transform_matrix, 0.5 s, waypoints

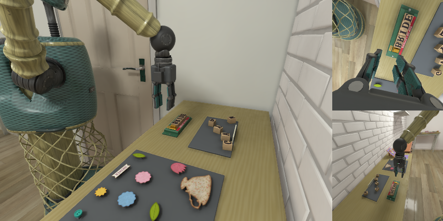R 662 -298 128, 0 0 -100, 94 -34 0, 40. Base. Camera 739 -929 355, -10 92 -38, 99 11 -1
matrix: 0.335 0.942 0.004 0.662 0.942 -0.335 0.004 -0.298 0.005 0.002 -1.000 0.128; gripper: 0.040
base: 0.000 0.000 0.000

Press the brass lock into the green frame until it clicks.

matrix: 0.335 0.942 -0.001 0.636 0.942 -0.335 0.003 -0.287 0.003 -0.002 -1.000 0.148
